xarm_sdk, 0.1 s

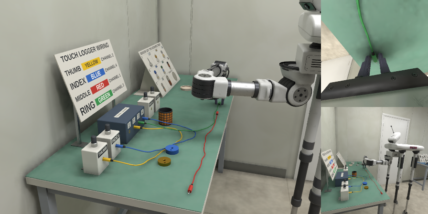R 563 -321 15, 0 -34 -94, 100 -1 0, 24. Base. Camera 398 1232 563, 29 -89 -35, -95 -31 -1
arm.set_servo_cartesian([562.7, -321.1, 14.7, 180.0, 19.7, 89.2])
arm.set_gripper_position(183)
base.move(0.0, 0.0, 0.0)

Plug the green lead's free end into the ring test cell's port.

arm.set_servo_cartesian([562.8, -321.1, 13.7, 180.0, 19.7, 89.3])
arm.set_gripper_position(22)
base.move(0.1, 0.0, 0.0)
